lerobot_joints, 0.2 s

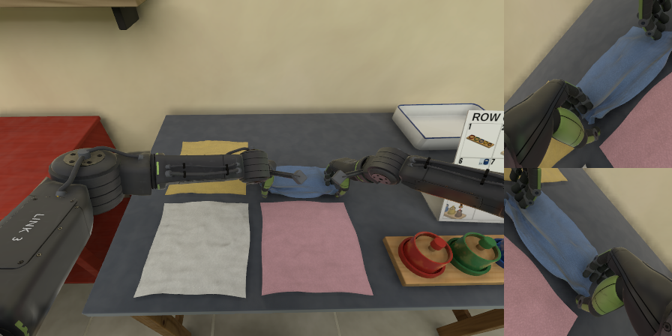R joints 77 55 -99 96 55 -40 42, 549 -250 23, 0 0 -100, 96 28 0, 32, tips 15 23 124, 21 70 125, 4 71 125, -13 71 121, -28 73 109. L joints 77 11 -100 82 42 -60 73, 549 -46 21, 0 0 -100, -97 25 0, 32, tips 15 -23 124, 21 -71 125, 4 -71 126, -13 -71 121, -27 -73 109. Torso joints 405. Base. Head 0 46. Camera 105 -2 575, 69 0 -72, 0 -100 0
{"right_j1.pos": 77.1, "right_j2.pos": 54.9, "right_j3.pos": -99.0, "right_j4.pos": 95.7, "right_j5.pos": 55.2, "right_j6.pos": -39.9, "right_j7.pos": 41.5, "right_grip.pos": 34, "right_thumb_x.pos": 15.2, "right_thumb_y.pos": 23.2, "right_thumb_z.pos": 124.3, "right_index_x.pos": 21.1, "right_index_y.pos": 70.2, "right_index_z.pos": 125.3, "right_middle_x.pos": 3.8, "right_middle_y.pos": 70.7, "right_middle_z.pos": 125.0, "right_ring_x.pos": -12.8, "right_ring_y.pos": 70.9, "right_ring_z.pos": 121.3, "right_little_x.pos": -27.6, "right_little_y.pos": 72.7, "right_little_z.pos": 109.3, "left_j1.pos": 77.2, "left_j2.pos": 11.3, "left_j3.pos": -99.7, "left_j4.pos": 81.9, "left_j5.pos": 42.4, "left_j6.pos": -60.1, "left_j7.pos": 72.6, "left_grip.pos": 34, "left_thumb_x.pos": 15.3, "left_thumb_y.pos": -23.2, "left_thumb_z.pos": 124.4, "left_index_x.pos": 21.0, "left_index_y.pos": -70.5, "left_index_z.pos": 125.3, "left_middle_x.pos": 3.7, "left_middle_y.pos": -70.6, "left_middle_z.pos": 125.6, "left_ring_x.pos": -12.7, "left_ring_y.pos": -70.7, "left_ring_z.pos": 121.4, "left_little_x.pos": -27.4, "left_little_y.pos": -72.8, "left_little_z.pos": 109.0, "t1.pos": 405.2, "forward.pos": 0.0, "left.pos": 0.0, "turn_left.pos": 0.0, "pan.pos": 0.0, "tilt.pos": 46.1}

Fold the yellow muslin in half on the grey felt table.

{"right_j1.pos": 76.6, "right_j2.pos": 57.0, "right_j3.pos": -98.6, "right_j4.pos": 99.5, "right_j5.pos": 52.9, "right_j6.pos": -40.9, "right_j7.pos": 43.8, "right_grip.pos": 34, "right_thumb_x.pos": 15.4, "right_thumb_y.pos": 23.4, "right_thumb_z.pos": 124.4, "right_index_x.pos": 21.4, "right_index_y.pos": 70.5, "right_index_z.pos": 125.2, "right_middle_x.pos": 3.8, "right_middle_y.pos": 71.1, "right_middle_z.pos": 125.6, "right_ring_x.pos": -12.8, "right_ring_y.pos": 70.9, "right_ring_z.pos": 121.3, "right_little_x.pos": -27.8, "right_little_y.pos": 72.7, "right_little_z.pos": 108.8, "left_j1.pos": 76.9, "left_j2.pos": 12.3, "left_j3.pos": -99.7, "left_j4.pos": 85.7, "left_j5.pos": 40.9, "left_j6.pos": -62.3, "left_j7.pos": 74.9, "left_grip.pos": 34, "left_thumb_x.pos": 15.3, "left_thumb_y.pos": -22.5, "left_thumb_z.pos": 124.5, "left_index_x.pos": 20.9, "left_index_y.pos": -70.6, "left_index_z.pos": 125.2, "left_middle_x.pos": 3.7, "left_middle_y.pos": -70.8, "left_middle_z.pos": 125.7, "left_ring_x.pos": -12.9, "left_ring_y.pos": -70.8, "left_ring_z.pos": 121.4, "left_little_x.pos": -27.2, "left_little_y.pos": -72.6, "left_little_z.pos": 108.8, "t1.pos": 405.2, "forward.pos": 0.0, "left.pos": 0.0, "turn_left.pos": 0.0, "pan.pos": 0.0, "tilt.pos": 46.1}
